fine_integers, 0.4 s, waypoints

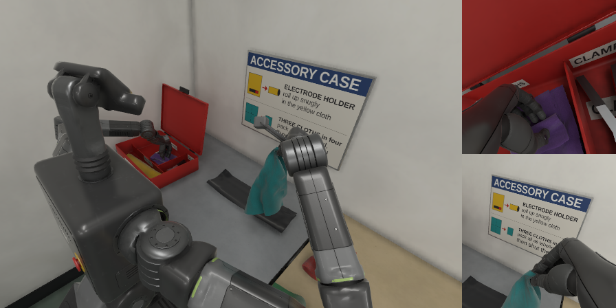R 411 -231 1223, 29 50 -82, 92 7 37, 0, tips 15 45 125, 21 54 127, 4 49 126, -13 47 122, -28 49 109. L 456 465 838, -10 -3 -99, -95 -29 10, 16, tips 15 -33 123, 21 -62 125, 4 -65 125, -13 -64 122, -28 -66 109. Base. Camera -92 -469 1559, 64 54 -55, 67 -74 5
41117,-23142,122268,-18675,-22241,-9061,0,1461,4451,12513,2144,5367,12661,405,4853,12634,-1275,4747,12195,-2794,4853,10920,45626,46518,83844,24536,-18272,-951,1599,1543,-3271,12314,2096,-6209,12463,400,-6531,12463,-1266,-6417,12160,-2777,-6583,10920,0,0,0

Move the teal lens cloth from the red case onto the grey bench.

41097,-23126,122281,-18670,-22231,-9060,0,1783,6822,11583,1952,3715,12016,465,4136,12236,-1275,4741,12195,-2784,4850,10920,45360,46496,83802,24535,-18274,-959,870,1534,-3370,12371,2096,-5709,12500,401,-5797,12509,-1266,-5746,12161,-2778,-5986,10918,-4,2,1
